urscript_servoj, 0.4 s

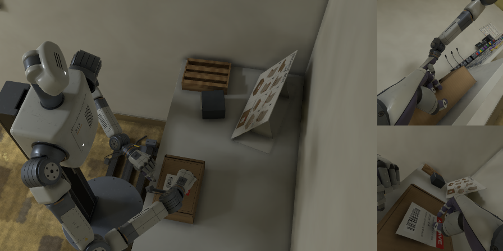R joints 32 29 -58 93 79 -43 -46, 475 20 102, 6 31 -95, 18 93 31, 6, tips 15 32 125, 15 62 125, 6 43 74, -10 40 66, -21 39 60. L joints -25 26 -41 104 41 23 -37, 326 21 62, 65 -41 -64, -54 34 -77, 14, tips 15 -26 124, 15 -67 125, 7 -44 74, -10 -40 66, -22 -39 60. Torso joints 770. Camera 686 -720 1793, -13 51 -85, 98 20 -3
servoj([0.5667, 0.5054, -1.0105, 1.6150, 1.3716, -0.7505, -0.8089]) # right
rq_move(239) # right
set_thumb([0.015, 0.032, 0.125]) # right
set_index([0.015, 0.062, 0.125]) # right
set_middle([0.006, 0.043, 0.074]) # right
set_ring([-0.010, 0.040, 0.066]) # right
set_little([-0.021, 0.039, 0.060]) # right
servoj([-0.4298, 0.4542, -0.7219, 1.8180, 0.7243, 0.4001, -0.6424]) # left
rq_move(218) # left
set_thumb([0.015, -0.026, 0.124]) # left
set_index([0.015, -0.067, 0.125]) # left
set_middle([0.007, -0.044, 0.074]) # left
set_ring([-0.010, -0.040, 0.066]) # left
set_little([-0.022, -0.039, 0.060]) # left
set_torso([0.770])

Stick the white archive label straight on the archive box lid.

servoj([0.5416, 0.5134, -1.0178, 1.6305, 1.3571, -0.7363, -0.8060]) # right
rq_move(213) # right
set_thumb([0.016, 0.022, 0.127]) # right
set_little([-0.021, 0.039, 0.059]) # right
servoj([-0.3779, 0.4484, -0.7404, 1.7602, 0.7206, 0.4142, -0.6075]) # left
rq_move(219) # left
set_middle([0.007, -0.043, 0.074]) # left
set_little([-0.021, -0.039, 0.060]) # left
